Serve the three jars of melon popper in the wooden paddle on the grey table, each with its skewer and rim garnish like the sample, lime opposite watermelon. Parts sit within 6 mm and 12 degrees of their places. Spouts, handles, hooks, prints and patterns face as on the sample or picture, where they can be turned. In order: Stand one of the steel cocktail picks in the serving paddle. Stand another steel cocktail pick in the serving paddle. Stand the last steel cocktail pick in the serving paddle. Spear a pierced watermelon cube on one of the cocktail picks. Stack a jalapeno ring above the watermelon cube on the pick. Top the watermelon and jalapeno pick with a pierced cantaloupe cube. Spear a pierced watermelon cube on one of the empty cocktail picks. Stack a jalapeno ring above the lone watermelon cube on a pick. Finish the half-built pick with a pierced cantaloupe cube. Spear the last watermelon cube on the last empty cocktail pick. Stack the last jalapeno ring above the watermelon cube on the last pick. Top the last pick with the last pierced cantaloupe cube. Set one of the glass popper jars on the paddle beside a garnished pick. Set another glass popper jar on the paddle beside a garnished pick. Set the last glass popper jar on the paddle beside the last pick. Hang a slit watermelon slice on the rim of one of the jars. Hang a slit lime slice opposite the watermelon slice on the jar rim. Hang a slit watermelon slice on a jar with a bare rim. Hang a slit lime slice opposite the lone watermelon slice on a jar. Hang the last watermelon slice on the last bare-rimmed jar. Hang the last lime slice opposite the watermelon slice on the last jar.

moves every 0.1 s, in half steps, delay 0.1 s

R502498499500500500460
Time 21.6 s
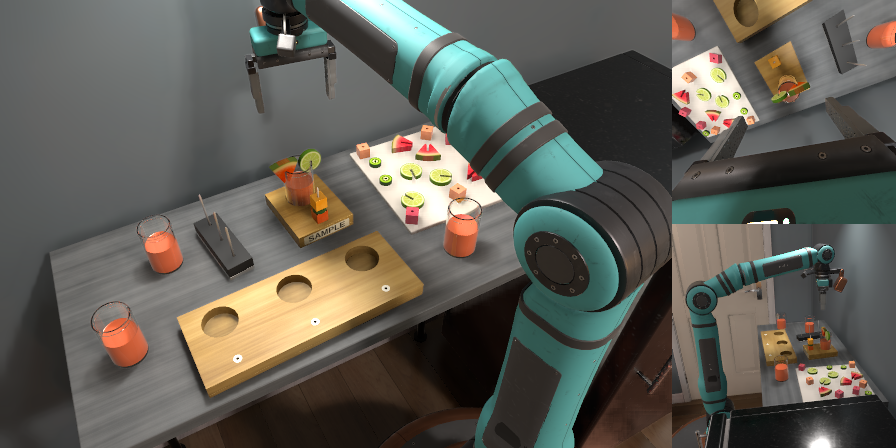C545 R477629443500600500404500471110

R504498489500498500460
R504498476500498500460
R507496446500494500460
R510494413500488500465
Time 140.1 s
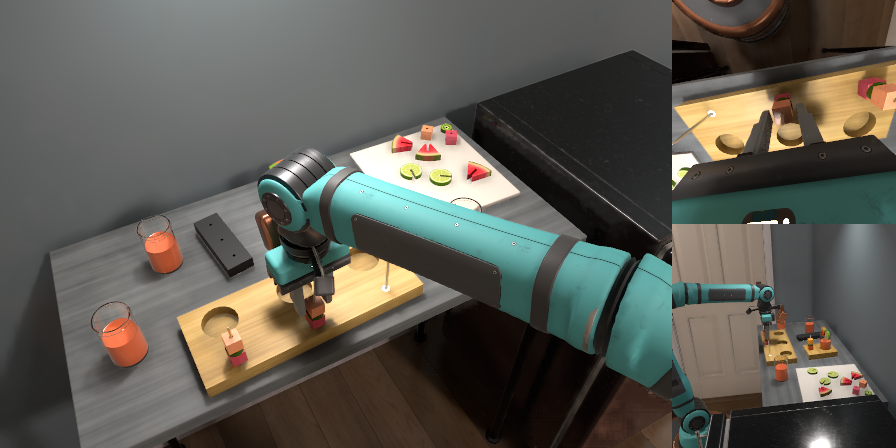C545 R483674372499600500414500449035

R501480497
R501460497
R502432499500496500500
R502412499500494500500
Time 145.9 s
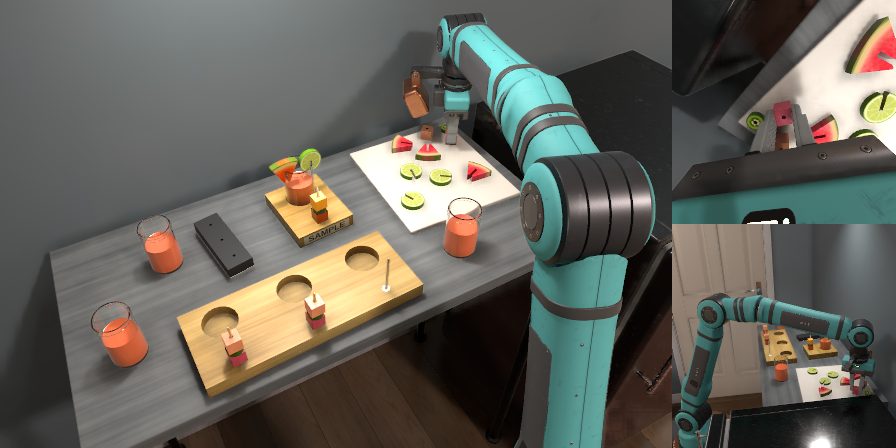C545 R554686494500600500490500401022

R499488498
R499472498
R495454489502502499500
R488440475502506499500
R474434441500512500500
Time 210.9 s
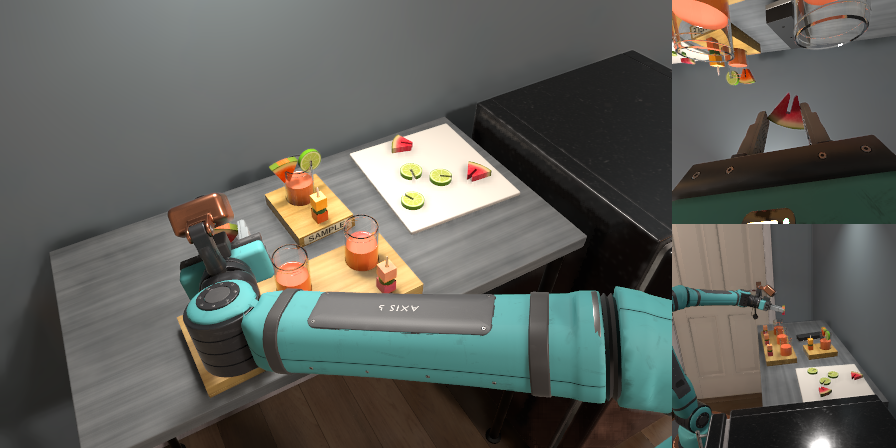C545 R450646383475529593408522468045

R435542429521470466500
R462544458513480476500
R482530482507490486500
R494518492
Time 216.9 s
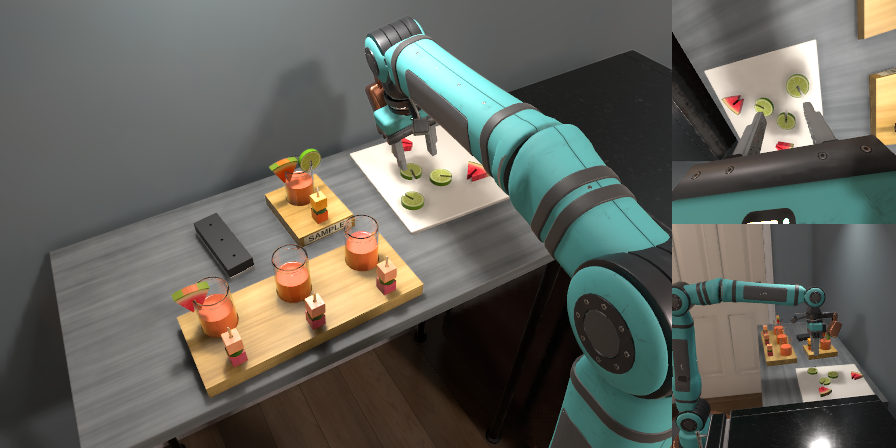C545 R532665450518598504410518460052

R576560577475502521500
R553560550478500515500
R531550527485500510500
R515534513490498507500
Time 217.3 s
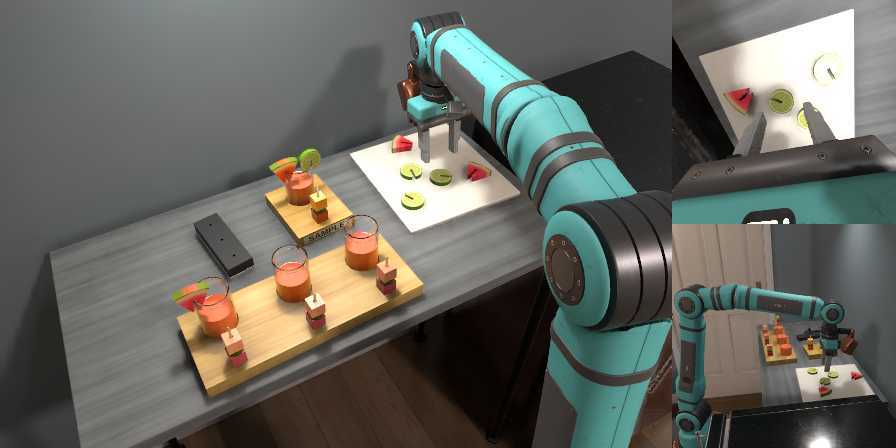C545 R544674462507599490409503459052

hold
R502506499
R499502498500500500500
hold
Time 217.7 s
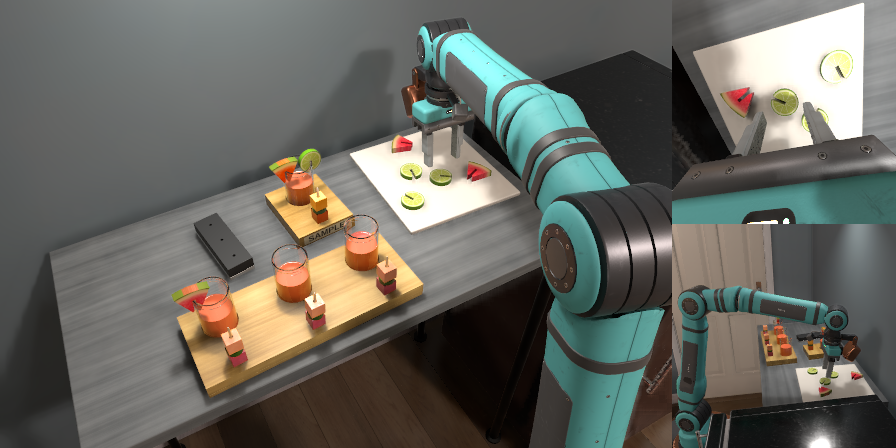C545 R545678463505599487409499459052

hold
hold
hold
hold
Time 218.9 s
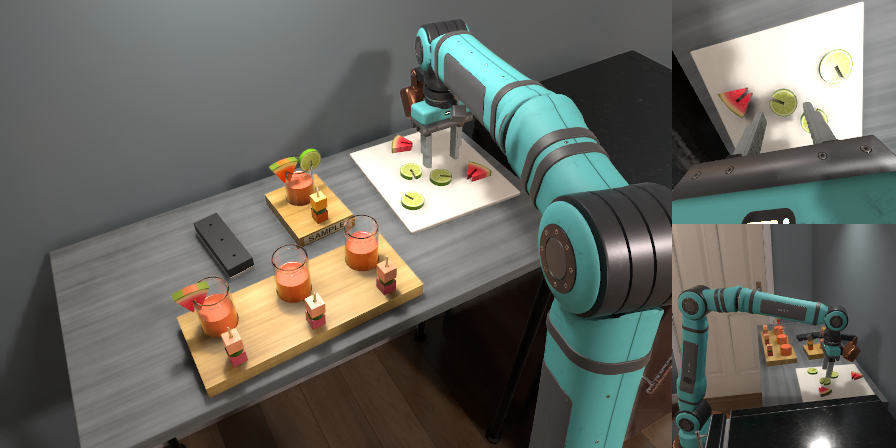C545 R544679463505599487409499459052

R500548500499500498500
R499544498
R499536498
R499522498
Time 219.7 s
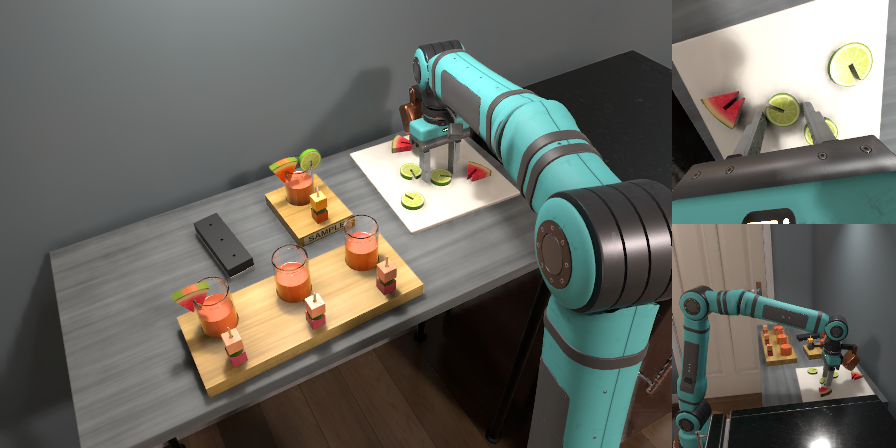C545 R544688463506599487409500459052

R501498497500500500483
hold
hold
hold
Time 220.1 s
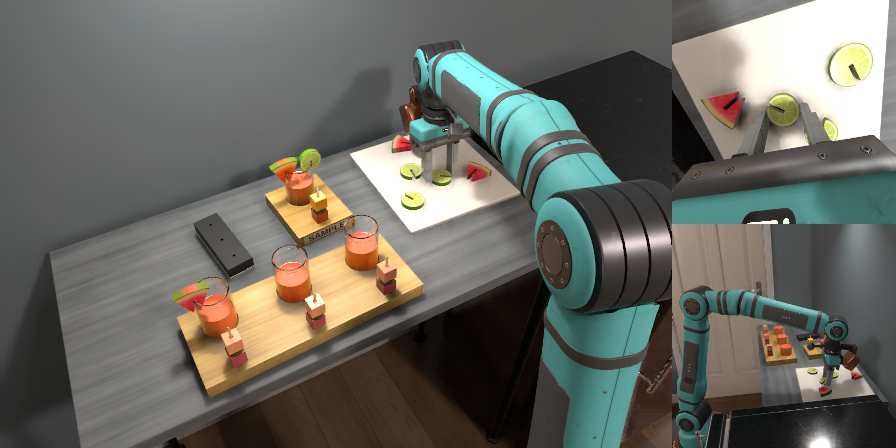C545 R544688463506599487409500459043

R499496498
R499482498
R496464497503500501500
R489446490509500505500
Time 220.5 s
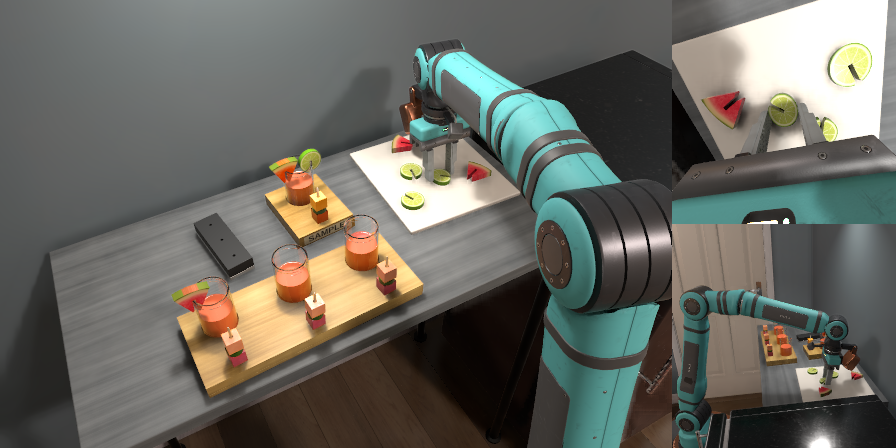C545 R544687463506599487409500459038

R474434479519500511500
R445430455532498520500
R416430431543498530500
R391434410553498541500
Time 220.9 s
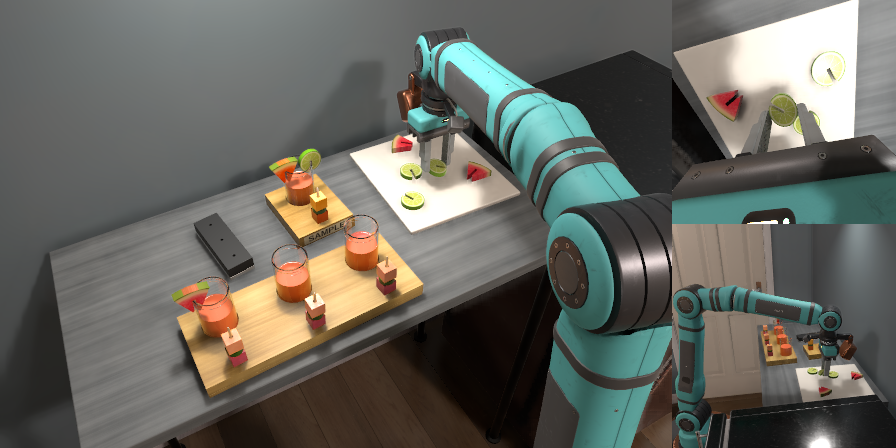C545 R540678460500600496409498458037

R377438399560502551500
R369440392565506558500
R365440389568510563500
R365438387568514568500
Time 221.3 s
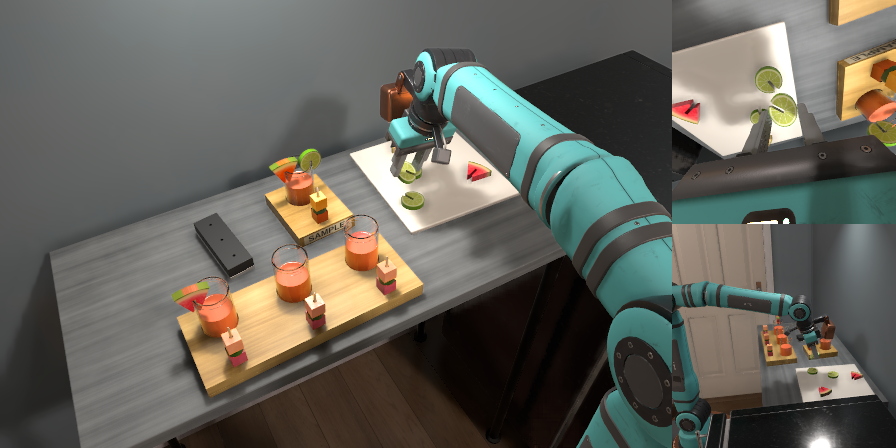C545 R522669446476594526410489457037

R366438386565516571500
R370436385560518575500
R374436383556520575500
R379438385547520575500
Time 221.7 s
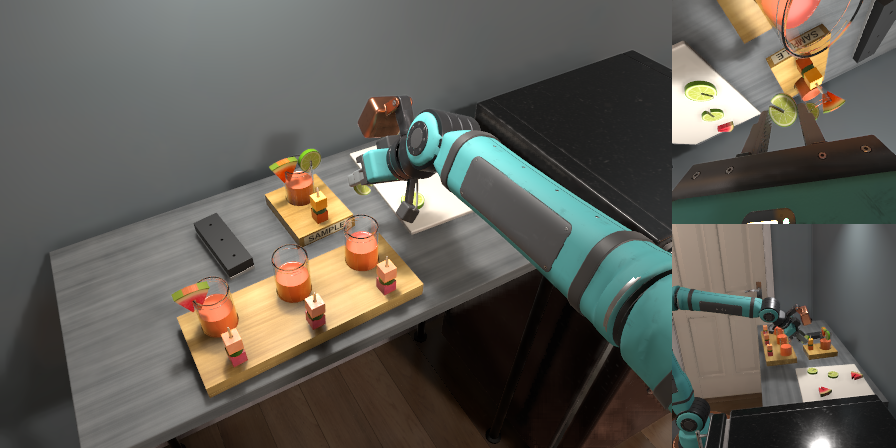C545 R501660429450566556414471457037

R387440388540518570500
R397446394531516565500
R403448398524514560500
R405452399515514555500
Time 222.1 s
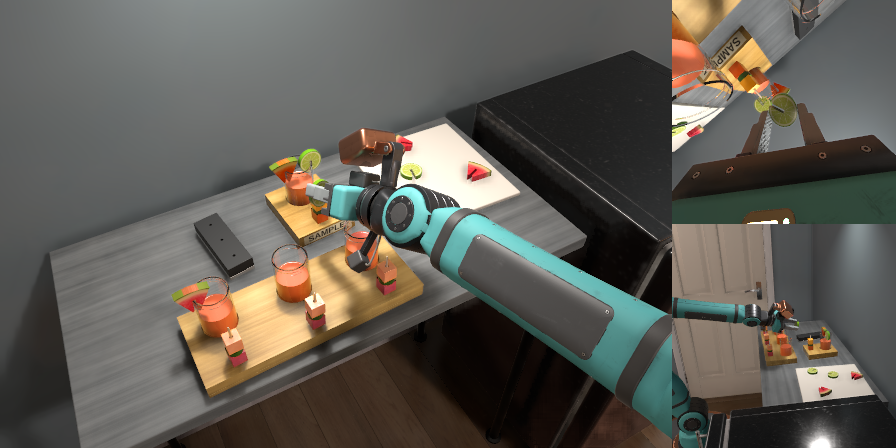C545 R484652413438533572424451457037

R405452399511512550500
R404458395504510545500
R404462395501508539500
R404472395497508535500
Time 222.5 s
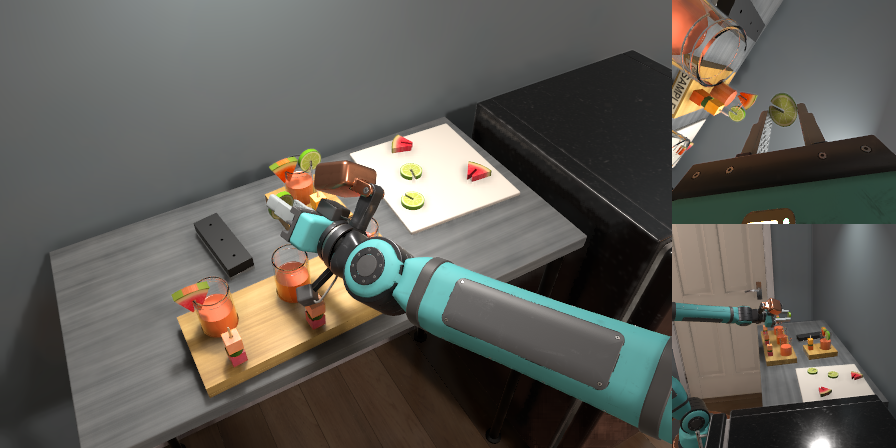C545 R470645399438512577436435459037

R405490399496506529500
R410510403492506521500
R425536421493506512500
R444554438491506504500
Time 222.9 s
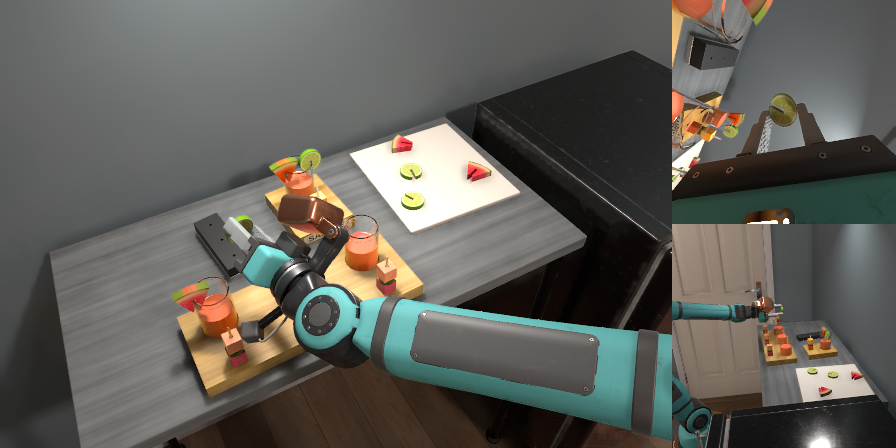C545 R457644384440506580445425463037

R464560462493506499500
R483552477494506496500
R492534488
hold
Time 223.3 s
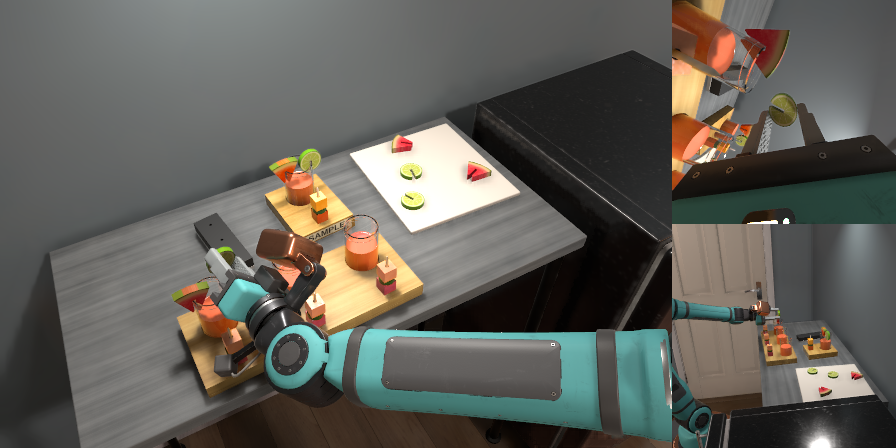C545 R451652378443509581444424468037

hold
hold
hold
R502510499502500495500
R502522499505500491500
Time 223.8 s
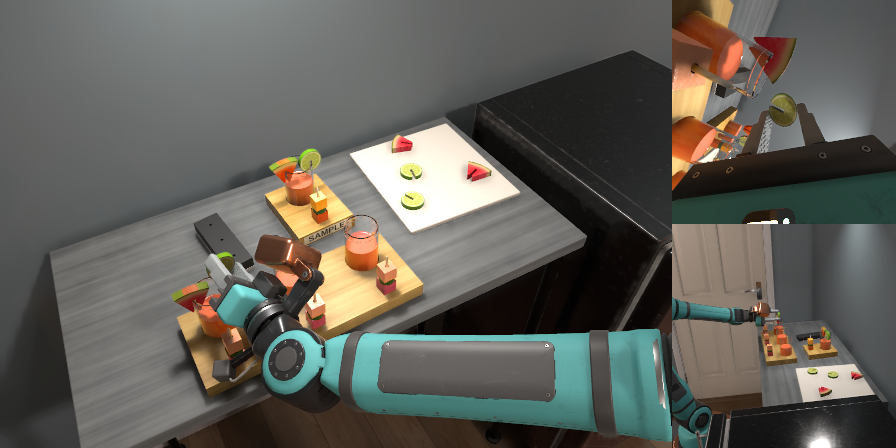C545 R451654377443509582443424469037

R502532499506500490500
R501534497
R501534497
R501532497
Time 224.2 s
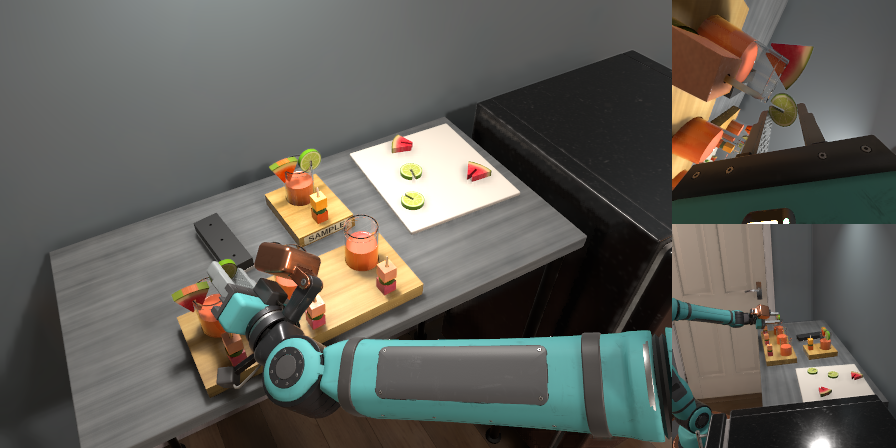C545 R451659378444510582440427467037

R501530497
R501528497
R499524498
hold
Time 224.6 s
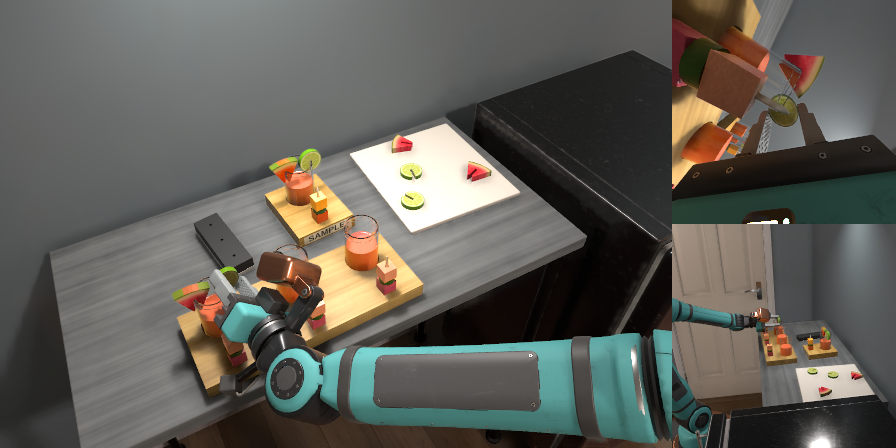C545 R451663377444509582440427467038

hold
R502502499
hold
hold
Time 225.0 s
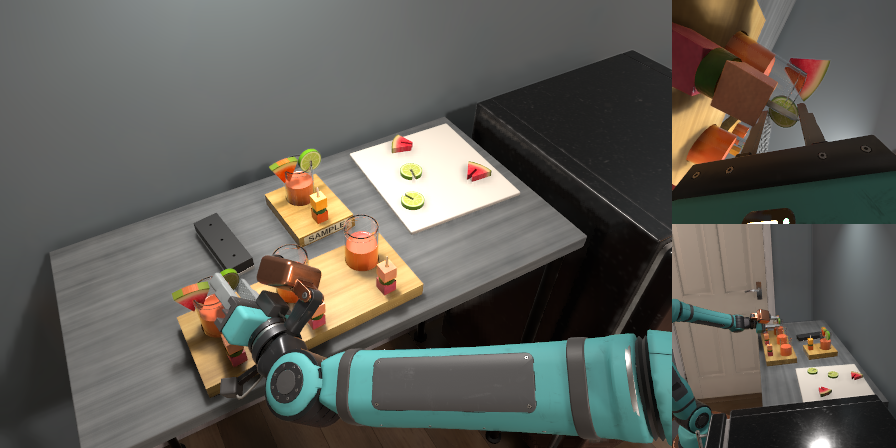C545 R451664377444509582440428467037

R501498497500500500500
hold
hold
hold
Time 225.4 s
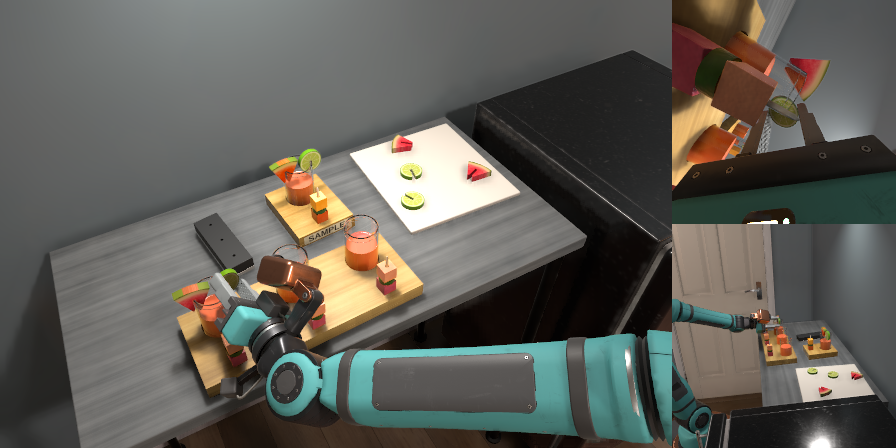C545 R451664377443509582440427466037

hold
hold
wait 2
R501498497500500500513
hold
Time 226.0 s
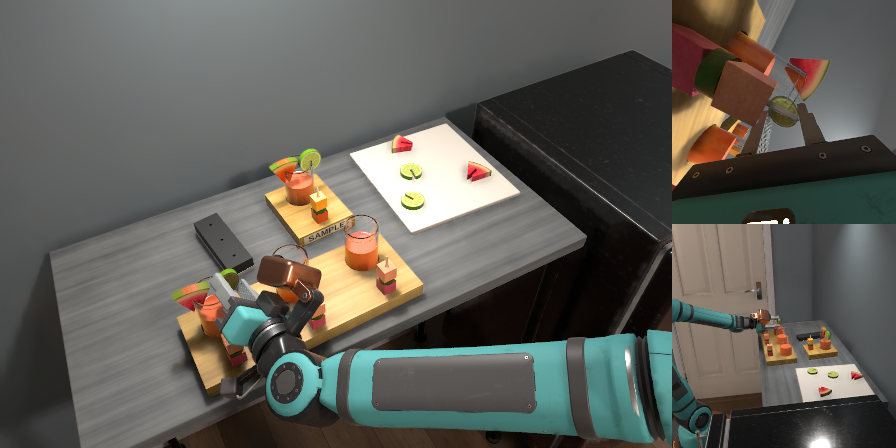C545 R451664377443509582440427467038

hold
hold
hold
hold
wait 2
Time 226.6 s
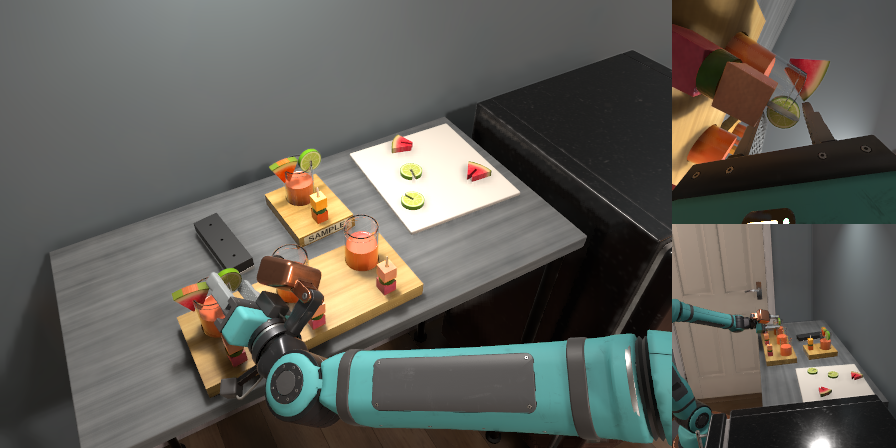C545 R451664377443509582440427467050

R502498499499500498500
hold
R504498498
hold
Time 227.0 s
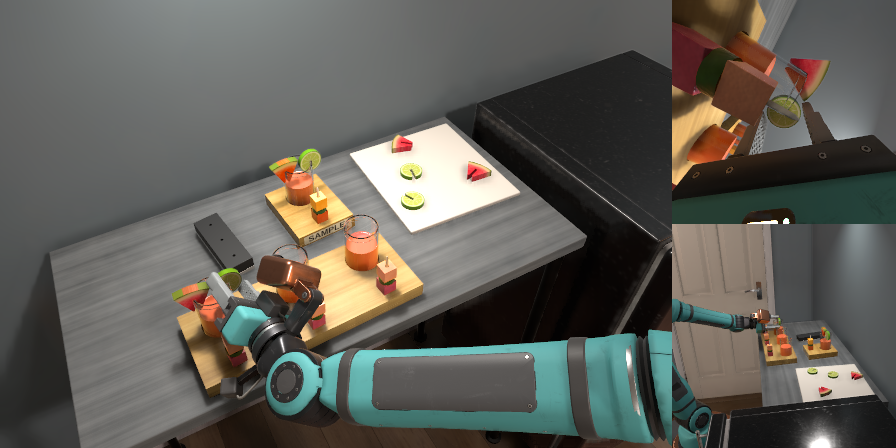C545 R451664377444510582439428467050

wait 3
R505494502
R508492503
R508494503
R505502502
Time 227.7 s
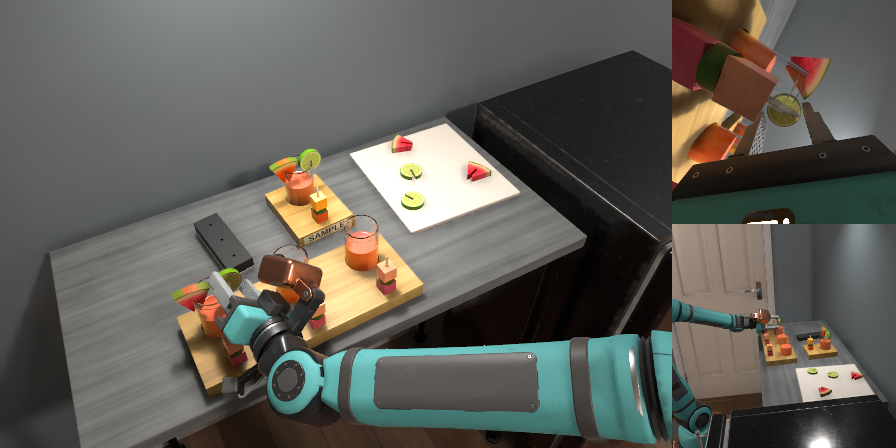C545 R451664378444510582439428467050

R502510499
R502512499
hold
R502508499
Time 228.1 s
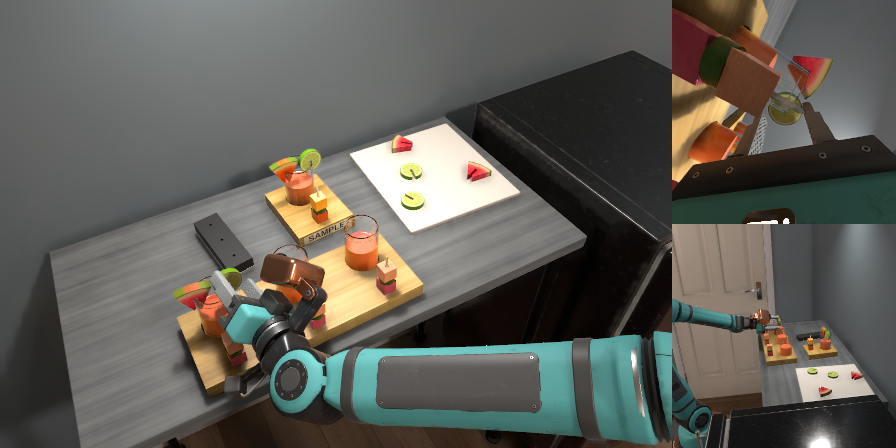C545 R452664378443509582440428467052

hold
hold
hold
hold
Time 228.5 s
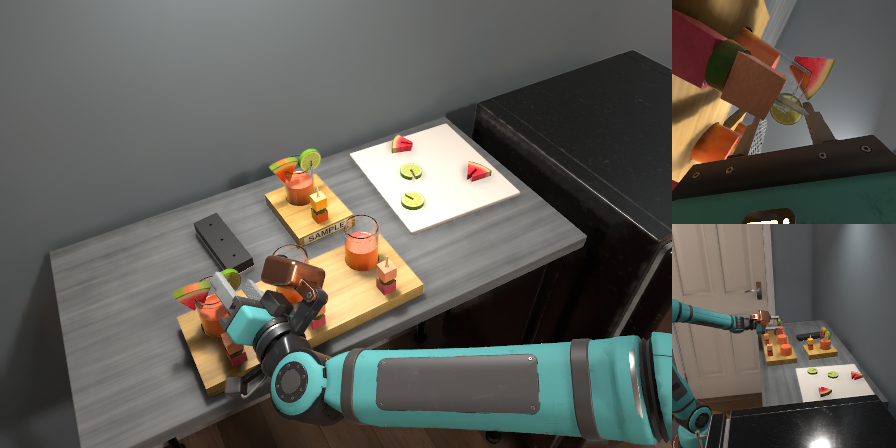C545 R452665378443509582440427467052

hold
R501502497
R502494495
R506484490500498500500
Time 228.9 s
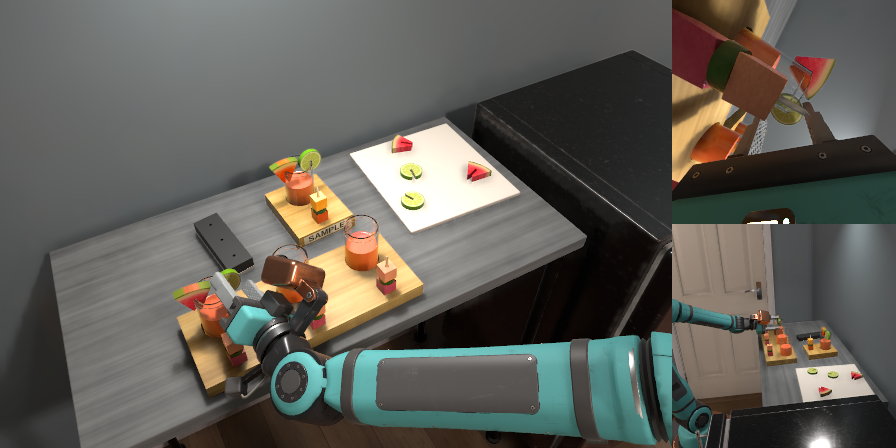C545 R452665378443509582440428467051

R514482478498494501500
R521480466499488503500
R527466454500482504500
R528448451502478508500
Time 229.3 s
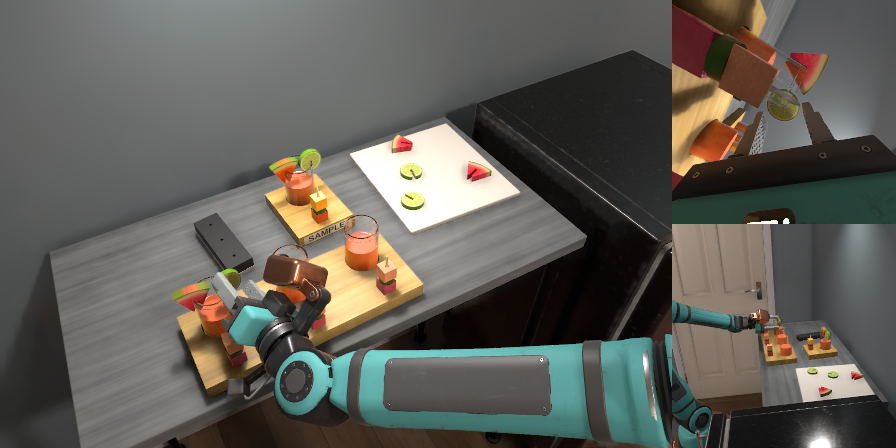C545 R453663376442510581441427466050

R526428466502480510500
R528420489502482508500
R547428529
R569446562499494498500
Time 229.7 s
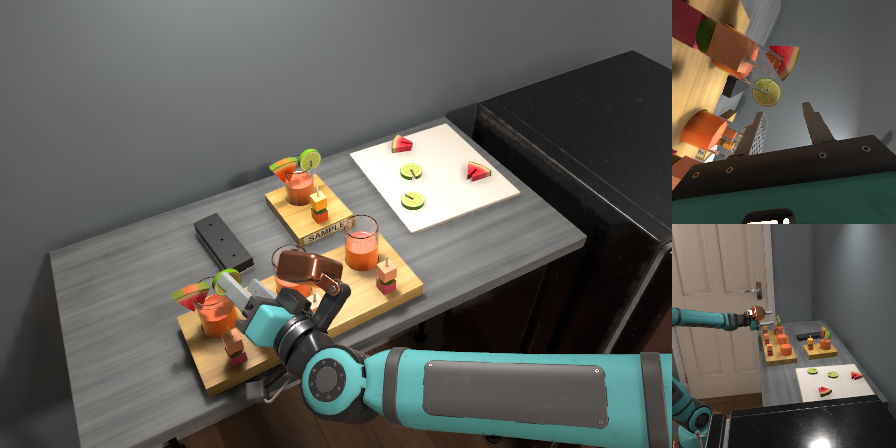C545 R457655371433506574448425459050

R587468585497498493500
R596488594494502487500
R591500590492502484500
R571506570493504486500
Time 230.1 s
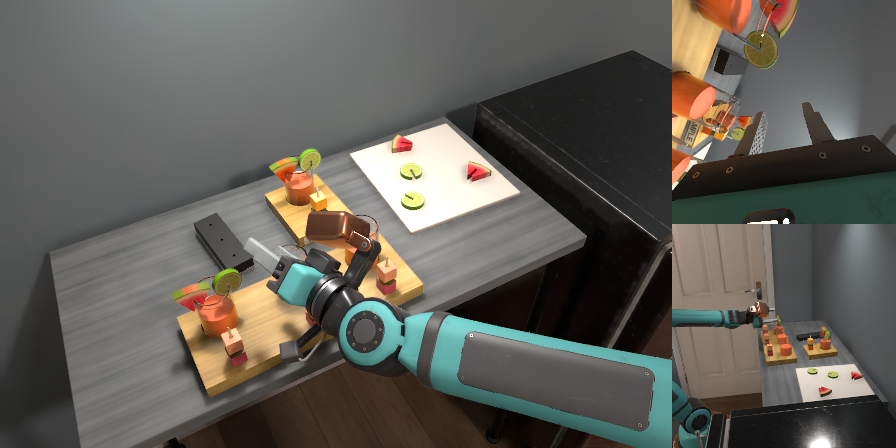C545 R468648381431509572447426459050

R550506549495502489500
R533506533496502491500
R525506526497502493500
R522504523497502493500
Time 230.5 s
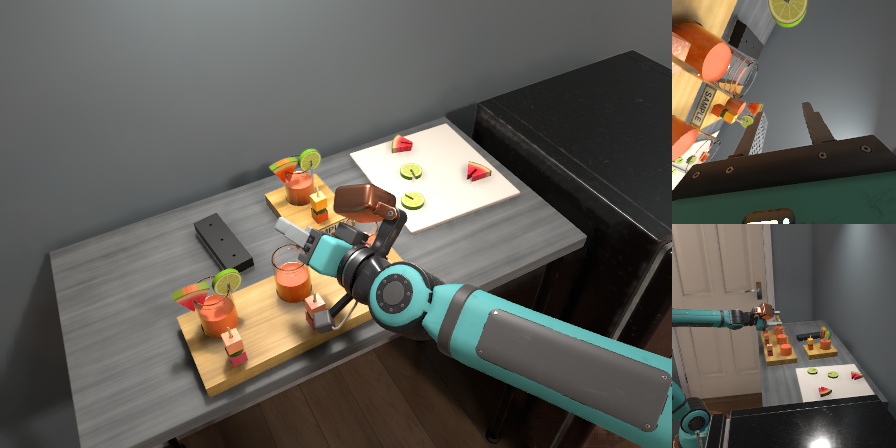C545 R477649390433515572442428461050

R521504521497502495500
R518504520497502495500
R518504520497502495500
R518502520497500495500
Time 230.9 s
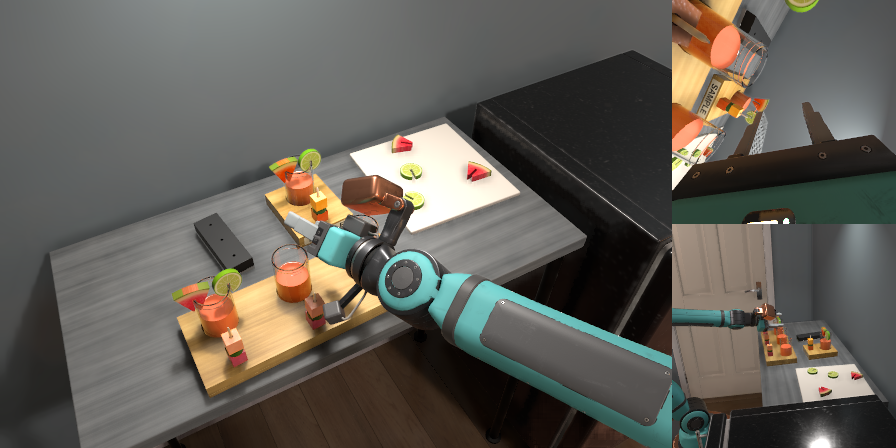C545 R480650394434519573440429463050

R518502518
R520502519497500495500
R532506529493500490500
R554514554484502481500
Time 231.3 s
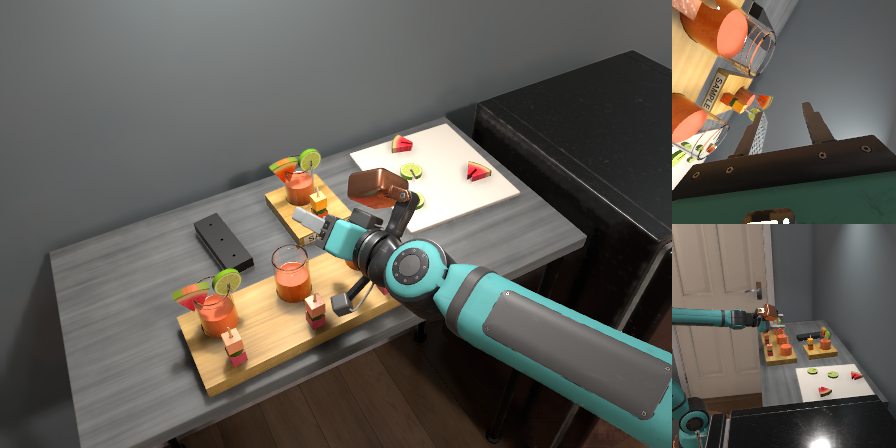C545 R483650396434521572438430464050

R579520578476502474500
R600528599466504465500
R617530611459504460500
R626534615451504457500
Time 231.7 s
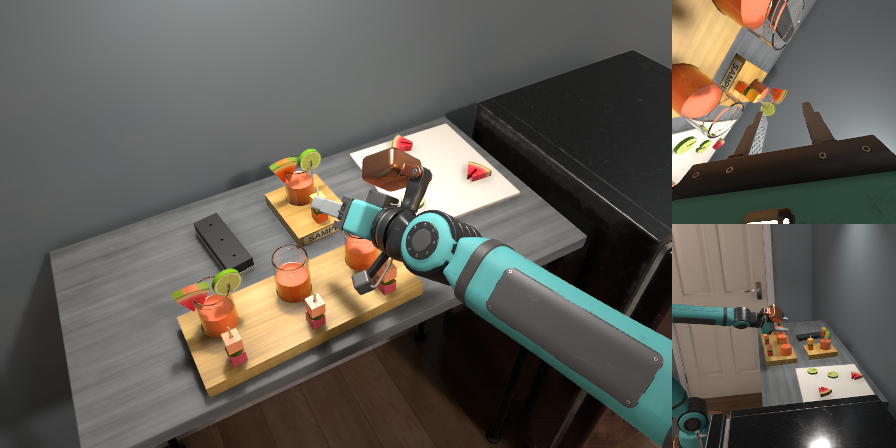C545 R492652406437535570431434470050

R634534620443502454500
R640534622436502453500
R642534623431502453500
R644532622427502453500
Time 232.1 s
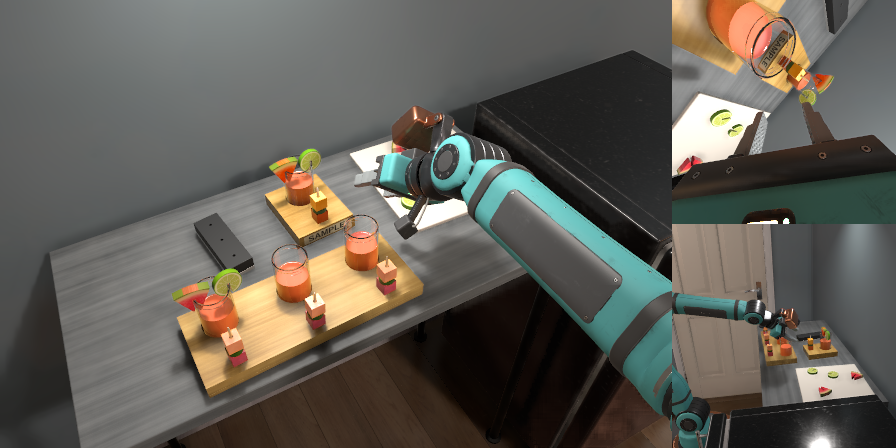C545 R510657423449565556417446487050

R643530620425504454500
R643528618426506456500
R642528616427508459500
R641532615431510462500
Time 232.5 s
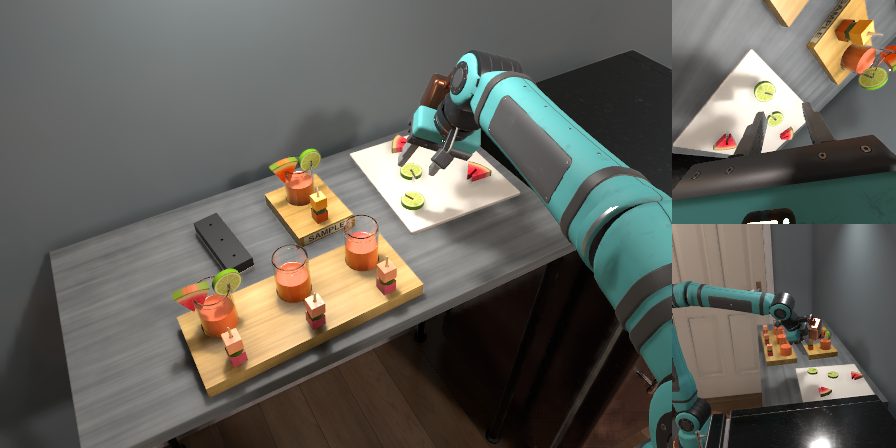C545 R531662442468591527406465505050

R635540613433510466500
R618550599439510469500
R596560581446508475500
R565560553458506482500
